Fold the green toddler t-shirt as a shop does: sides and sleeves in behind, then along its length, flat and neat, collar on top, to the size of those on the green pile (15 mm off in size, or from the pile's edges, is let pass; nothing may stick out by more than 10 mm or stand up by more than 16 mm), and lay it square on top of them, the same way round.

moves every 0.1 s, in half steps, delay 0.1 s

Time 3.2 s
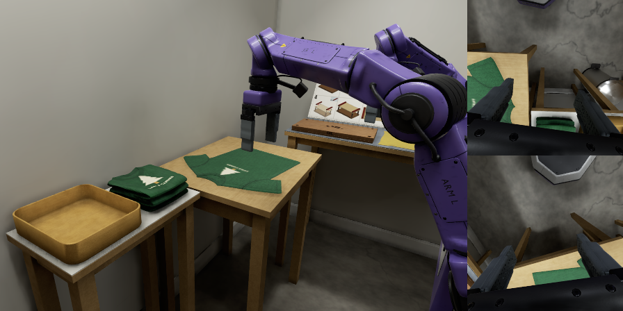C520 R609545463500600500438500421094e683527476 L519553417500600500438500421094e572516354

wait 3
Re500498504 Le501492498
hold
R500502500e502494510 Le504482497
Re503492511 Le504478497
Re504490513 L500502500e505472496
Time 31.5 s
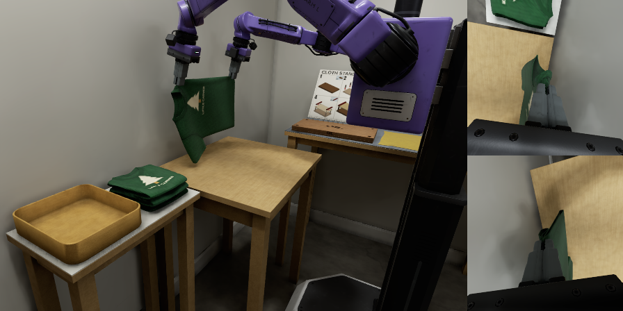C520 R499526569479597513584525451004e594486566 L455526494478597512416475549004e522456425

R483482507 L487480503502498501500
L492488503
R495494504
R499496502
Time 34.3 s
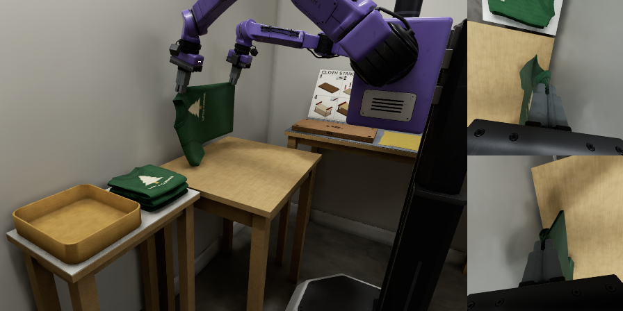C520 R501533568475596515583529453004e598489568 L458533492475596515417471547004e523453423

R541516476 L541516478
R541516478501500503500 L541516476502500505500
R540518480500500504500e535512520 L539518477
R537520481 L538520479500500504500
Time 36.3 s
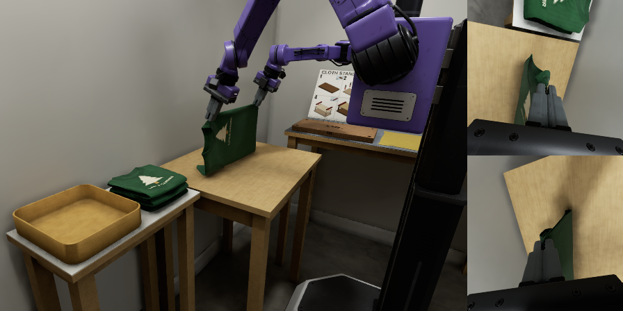C520 R527552553465591520580541455004e621496579 L484552477465591520421459545004e540440424

R525532486501500503500 L525532486503500504500
R523528487503498504500e518518505 L522528489
R518524491 L517524489501500503500
R513518493501500503500 L513516493
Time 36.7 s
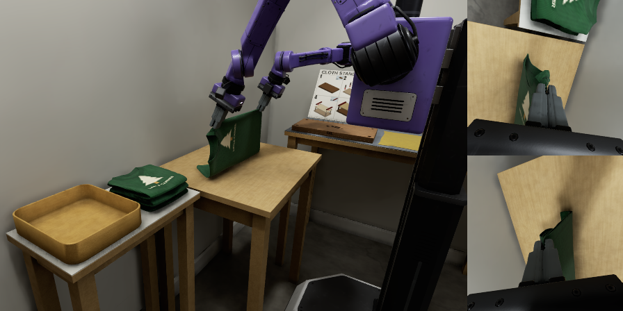C520 R531558551463591521579542456004e624498579 L488558475463590521421457545004e544440430

L507510495
R504506497
hold
hold
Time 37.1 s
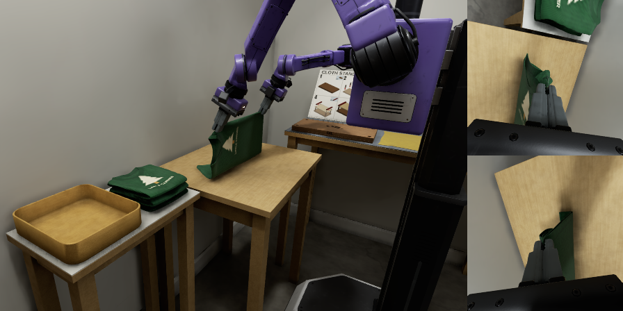C520 R532560550462590521579543456004e625499579 L489560474463590522422457545004e546441432

L501500498
hold
hold
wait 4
Le509500514
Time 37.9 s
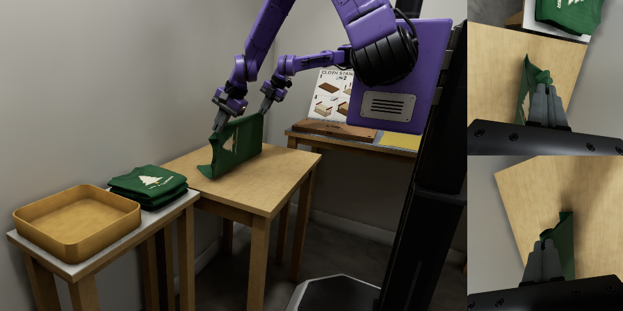C520 R532560550462590521578543456004e625499579 L489560474463590522422457545004e546441432

L500500500
hold
Le512502515
hold
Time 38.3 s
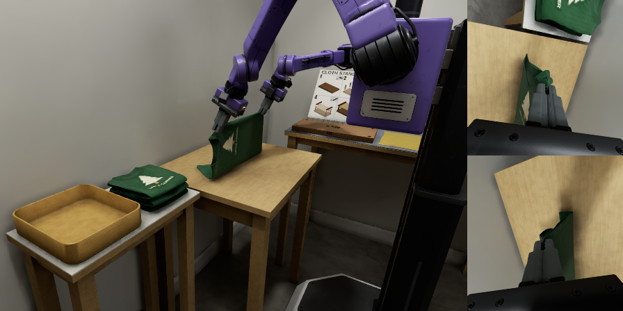C520 R532560550462590521578543456004e625499579 L489560474463590522422457545004e547441434

hold
hold
Le511502513
hold
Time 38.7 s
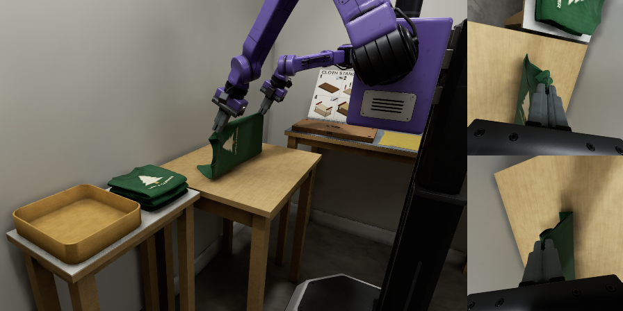C520 R532560550462590521578543456004e625499579 L489560474463590522422457545004e548441435

hold
Le513502514
R503500499 L501500498501498503500
R504502497502500501500 L504502497
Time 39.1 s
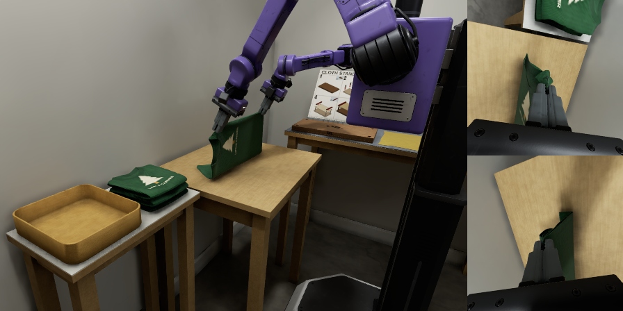C520 R532560550462590521578543456004e625499579 L489560474463590522422457545004e550441437

R509506496501500503500 L507506495
R514512494503500504500 L514512491503500504500
R519518490502500505500 L519518490502500505500
R524522488503500506500 L524522488503500506500
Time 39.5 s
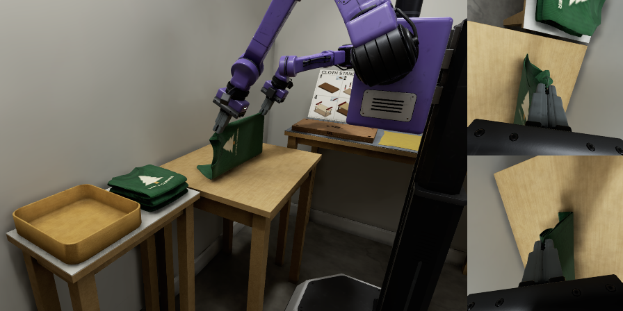C520 R533561550461590522578544456004e626499579 L490561474461590522422456544004e551441438

R526526484503500506500 L528526485503500506500e473502482
R529528483505500507500 L528526485505500507500e466504478
R529528483505500507500 L529528483503500506500e465506480
R529528483505500507500 L529530483503500508500e467510485
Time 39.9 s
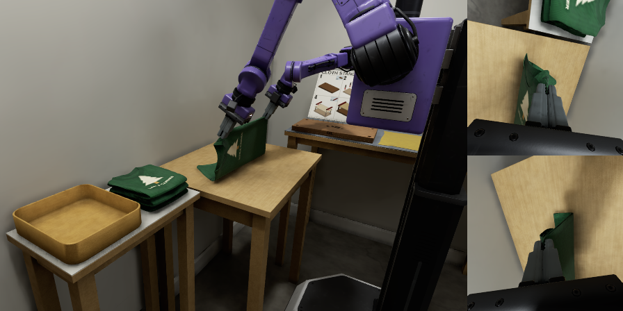C520 R537565548458588524577548457004e629501580 L494565472458588524424452543004e547441435

R531528484503500506500 L529528483504500509500e467512490
R531530484503500508500 L532530483504500509500
R530530486504500509500 L531528484505500507500
R529530483504500509500 L529530483505500507500
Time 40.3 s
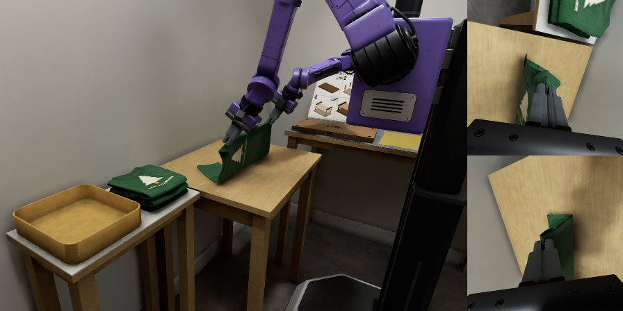C520 R542569545455586526575552458004e632503580 L498569469454585526426448542004e542443433

R529530483505500507500 L529530483503500506500e464522495
R529528483503500506500 L529530483503500506500
R529530483503500506500 L529530483503500508500
R528530485503500506500 L529530483504500509500
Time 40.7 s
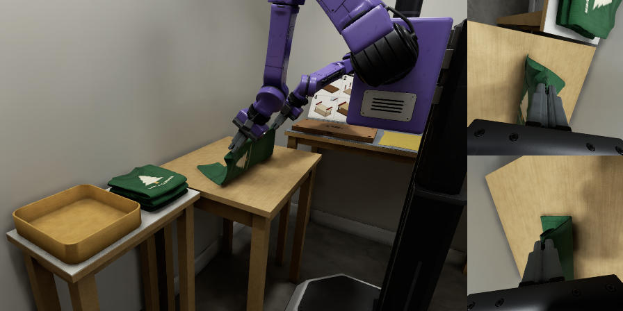C520 R546574542451583528572556460004e634506580 L503574466451583528428444541004e537446433

R528530485504500509500e515524497 L528530485504500509500
R530530486504500509500 L528528485504500509500
R528530485504500509500 L528530485505500507500
R528530485504500509500 L528530485505500507500
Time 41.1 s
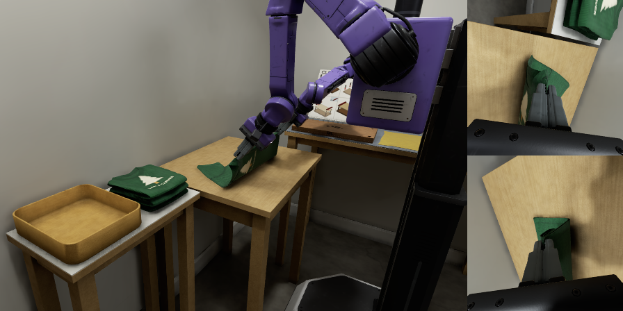C520 R550579540448580529570560461004e636509579 L507579464448580529430440539004e533451436

R528530485506500510500 L528530485504500509500e484544530
R527530487506500510500 L528530485504500509500e478550525
R528532485504500509500 L528532485504500509500e474554520
R526532484504500509500 L528532485506500510500e475558523
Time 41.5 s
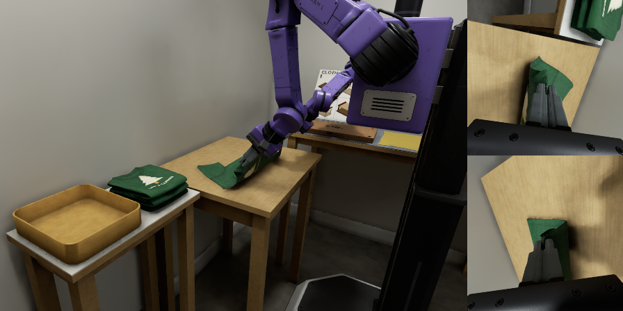C520 R555584538444577532567564463004e638512579 L512583461444577531433436538004e531458441

R526532484504500509500 L526532484506500510500e474562520
R526530484506500510500 L525532486506500510500e471564517
R527530487504500509500 L525532486504500509500e469566511
R528530485504500509500 L526530484504500509500e474570511
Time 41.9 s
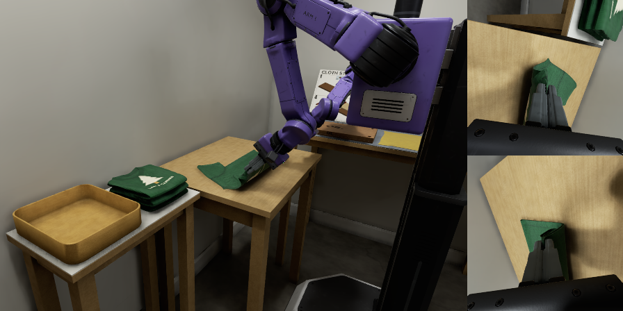C520 R559589535440573534564568464004e639516578 L516588459441573534436432536004e527467444

R527532482504500509500e465504498 L526530484504500509500e484568519
R527532482504500509500e420480502 L528530485504500509500e487570520
R527530487507500508500e394466500 L528530485504500509500e488572514
R527530491507500508500e395470493 L528530485504500509500e484574505
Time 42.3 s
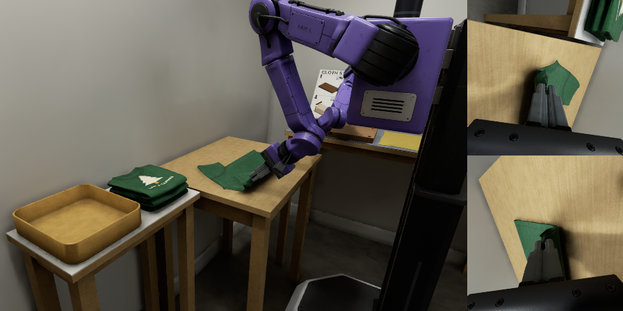C520 R563593532437569535560572466004e635517578 L520593457437569536440428534004e523478447

R529528492506500505500e410484487 L529530483504500509500e482574504
R529528488505502507500e425500484 L529530483505500507500e488572501
R529528488505502507500e438512481 L529528483505500507500e493572501
R527526487e452520480 L526526484503500506500e496564503
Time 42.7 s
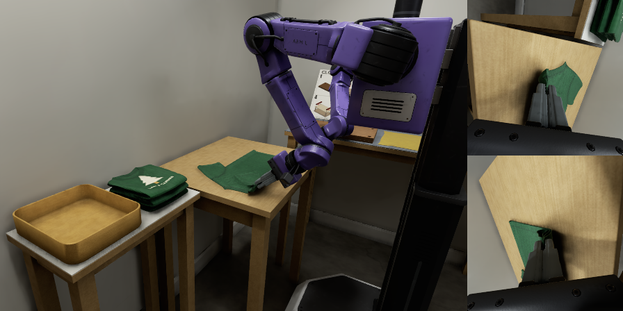C520 R567598530434565537557576468004e620514577 L524598454434565537443424532004e521489448

R524524488504500505500e465522484 L523524485503500506500e500556504
R519518490503500504500e478522486 L519518490e500546504
R515512492e487516491 L515514492e499534497
R510508494 Le497518496
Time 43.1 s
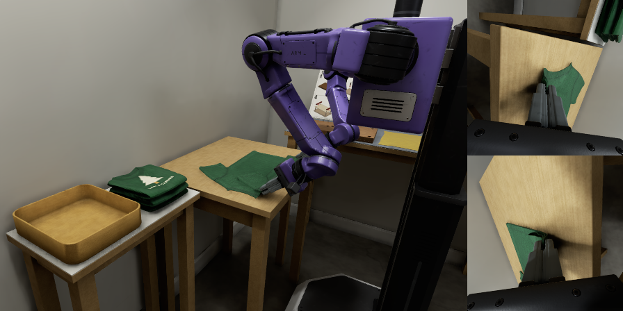C520 R571602528432563539555578469004e613517574 L528602452432562539446422530004e520499448

hold
hold
R500500500
hold
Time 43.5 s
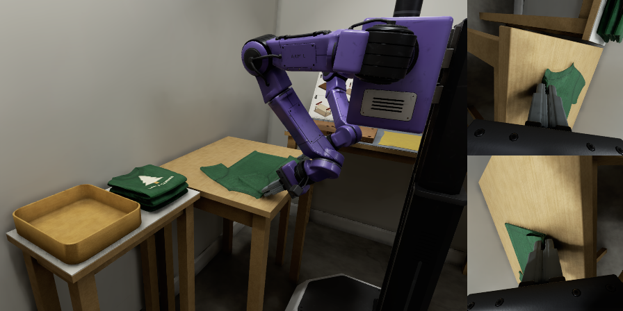C520 R572603528432562539554578470004e612518573 L529603452432562539446422530004e520501448

hold
R500500500500500500512 L501500498499500502512
hold
R502500501e490498497
Re488498496 L500500500500500500500
hold
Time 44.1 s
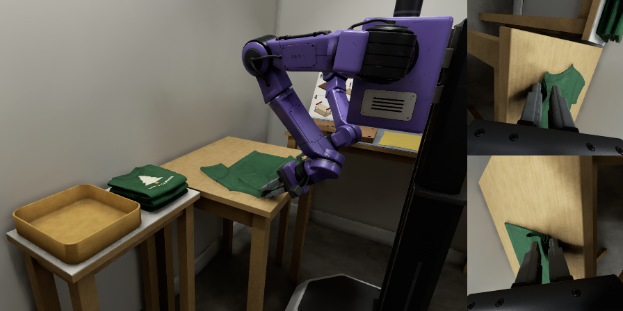C520 R572603528432562539554578470016e612518573 L529603451431562539447421531015e521501448

R501498498e488496496 L501498498
Re485496494
Re481494493 L503498499
R503500499
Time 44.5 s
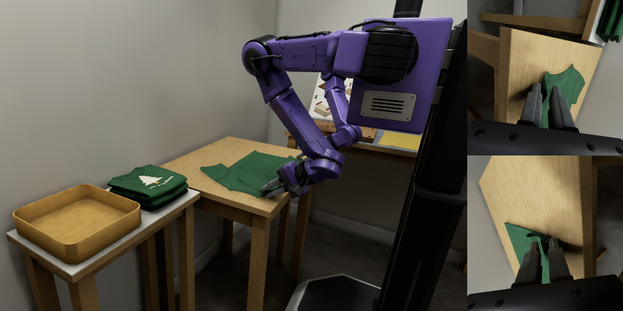C520 R572603528432562539554578470016e610517573 L529603451432562539446421531016e520501448

Re483494494
hold
hold
hold
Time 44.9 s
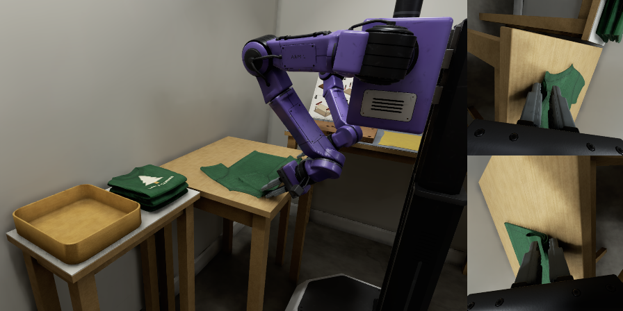C520 R573603527432562539554578470016e608517572 L530603451431562539446421531016e521501448

hold
R504500497 L504500497
R509498496e496504495 L510500494
R515498492e490506493 L516498490e504510500
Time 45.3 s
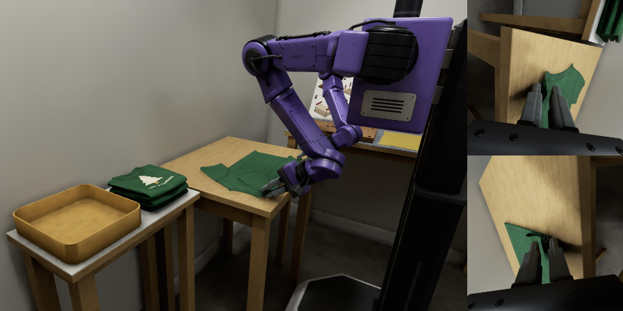C520 R573603527432562539554578470016e607517572 L530603451431562539446421531016e521501448

R520496488e487506491 L520498488e500516500
R523494487e488508492 L523496487e500514496
R523494487e490508493 L523494487e499516497
R519492490e490506493 L521492490e501510498
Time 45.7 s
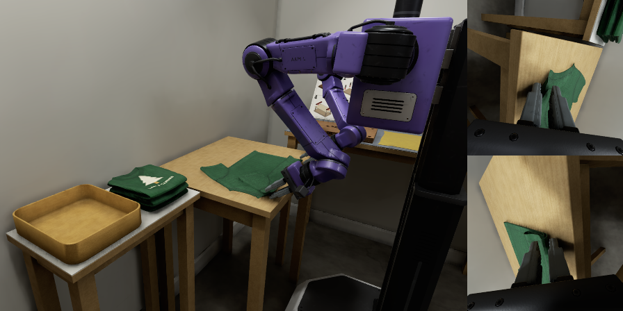C520 R576602526432562539554578469016e606517571 L533602449432562539446421531016e521503448

R515490492e490502493 L515490492
R509486496501500503500e486496493 L509486496501500503500
R504482497503500504500e487494495 L504482497503500504500
R500478500503500506500e487492495 L500478500503500504500
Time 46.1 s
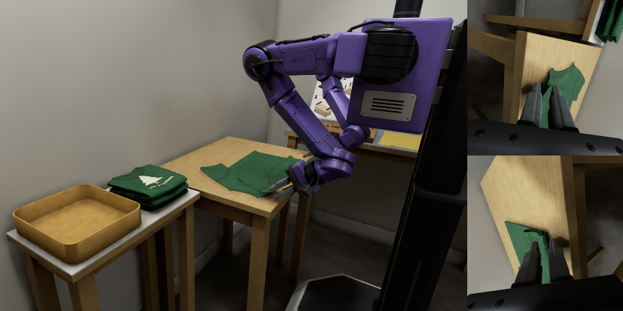C520 R578601524432562539554579470016e604518570 L535601448431561539447421531016e521504449

R499478502e488490496 L497476501503500504500
R497480501e485486494 L497480501503500504500
R497484501501500503500e487488495 L499484502
R498488499e488490496 L499490502
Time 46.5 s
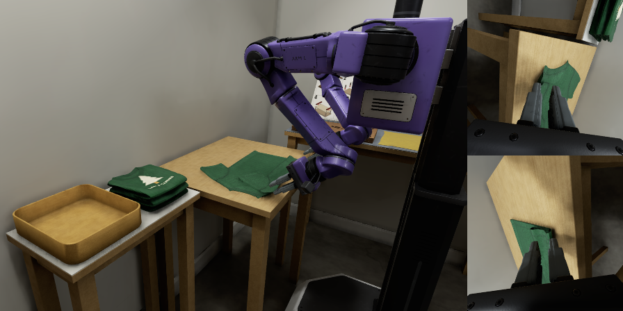C520 R578597524430560540552580471016e602516569 L535597448430560540448420529016e522502450

R500494500
hold
L500498500
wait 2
Re507502504
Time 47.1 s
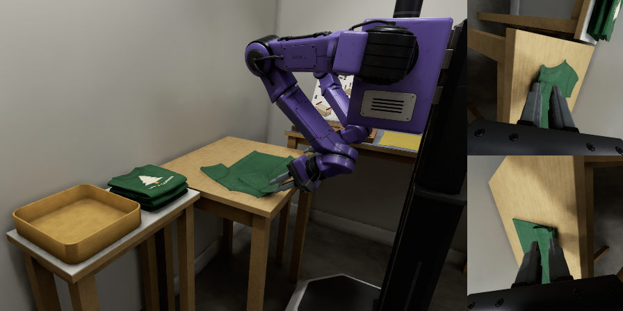C520 R578596525430559540551581471016e600515569 L535596448430559540449419529016e522501450

Re525508513
Re536512517
R497498501500500500520 L497498501500500500520
R491494504499500497500 L491496504
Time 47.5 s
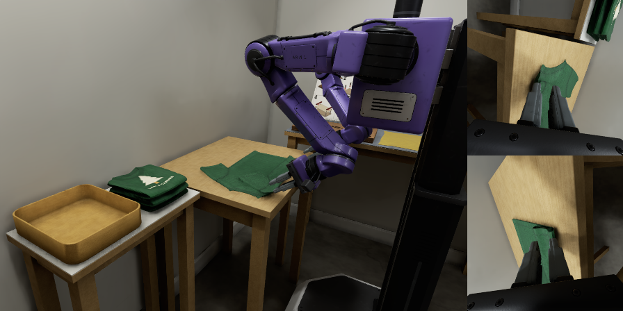C520 R578596525430559540551581471016e603516570 L535596448430559540449419529020e522501450

R482490509498500495500e484464501 L482492509499500497500
R472484515497500494500e467440494 L475486514498500495500
R463480519496500491500e464420495 L463480519495500493500
R456476524495500488500e473408495 L457476523496500491500
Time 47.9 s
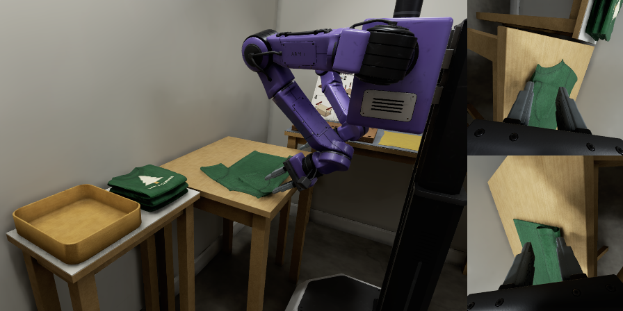C520 R575595526431561539553579470036e603512571 L532595450431560540447420530036e520498448

R452472527493500487500 L450472526496500491500
R450470528492500485500 L450470528497500487500
R450468528490500484500 L450468528502502483500
R448466527491500482500 L450466526509502478500e466422379
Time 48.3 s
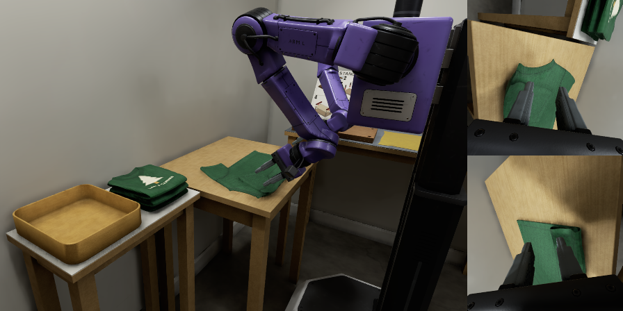C520 R568591530436567536559574467036e599497570 L524591454434565538443424532036e514487437

R450466528490500481500 L451464524514502473500e470424361
R450466526490500479500 L451462524518504469500e483430354
R450466526489500478500 L453460525519504467500e496434356
R451466524489500478500 L453460525519504467500e506444361
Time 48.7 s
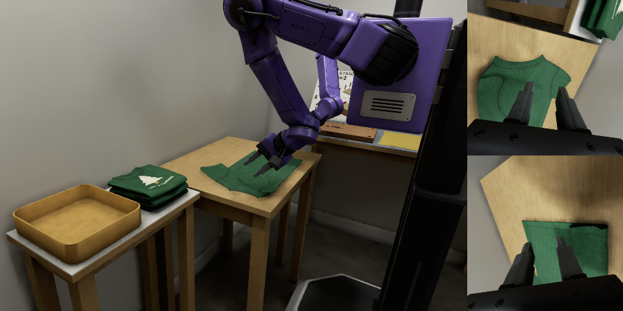C520 R560586535443576533566566463036e601480568 L516585458444571543433431528036e509476418

R451466524488500480500 L455460526518504469500
R454468524488500480500 L456460529517504471500
R457470523488500480500 L455460531514504473500
R457472523490500481500 L454460533507506479500
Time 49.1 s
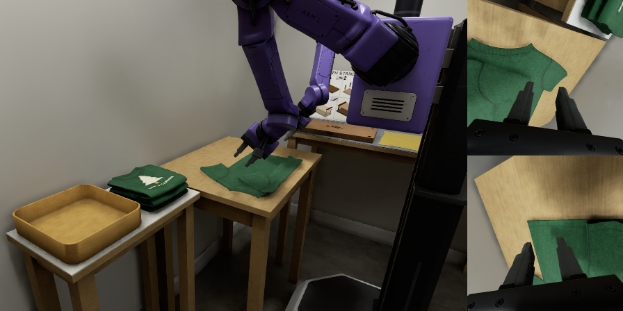C520 R552581539452583528573555460036e603466564 L509579462457575551423441523036e510467398

R458472521489502483500 L451458533500506482500
R459474522490502484500 L450458535494506486500
R462474521490500484500 L450458535493506487500
R463476519490500484500 L450458535493506487500
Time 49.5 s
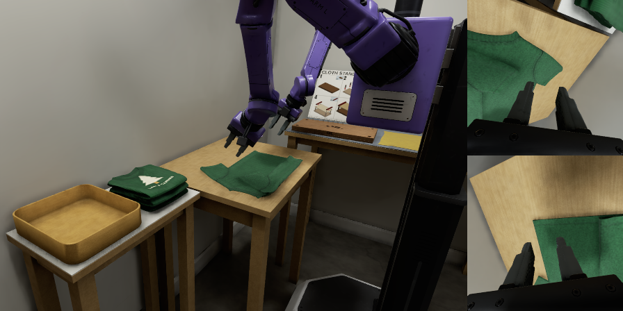C520 R546577543461589523578545456036e603457557 L502573468466579552418448525036e514460394

R464478517490500484500 L452462536493504487500
R464480517490500484500 L452468536493504487500
R463480519490500484500 L453478534492506485500
R464484517490500484500e490500488 L458486533490508481500
